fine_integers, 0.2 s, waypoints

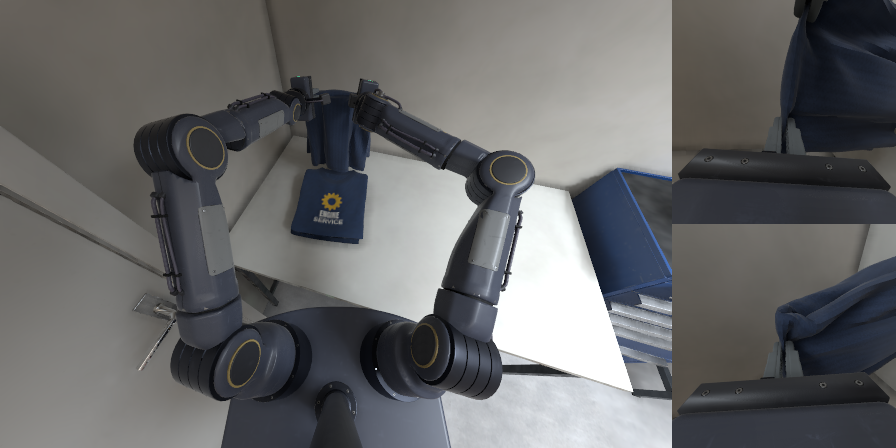R 780 -76 1200, 94 7 -32, -33 16 -93, 5. L 799 68 1200, 91 -29 -30, -33 -5 -94, 6. Base. Head 0 57. Camera 45 0 1589, 54 0 -84, 0 -100 0
77983,-7627,120024,-13280,14936,-8749,476,79894,6802,120037,-13848,16247,-13274,605,0,0,0,1,9992

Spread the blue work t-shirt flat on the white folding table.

78812,-7791,120613,-13970,14362,-9430,228,80756,6699,120655,-13116,16640,-12882,710,18,-14,-4,-2,9988
